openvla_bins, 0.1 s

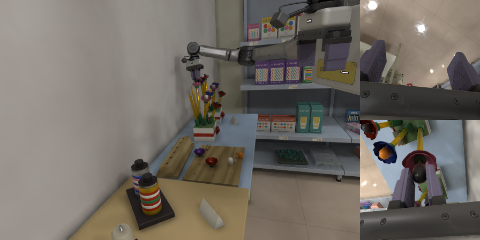R 98 -259 1384, 11 99 2, -87 9 48, 21. L 302 -125 493, 9 95 30, -1 -30 95, 94. Base. Camera 525, -9 -95 -30

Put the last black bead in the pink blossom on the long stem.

128 131 129 128 128 128 49 128 128 128 128 128 128 255 128 128 128
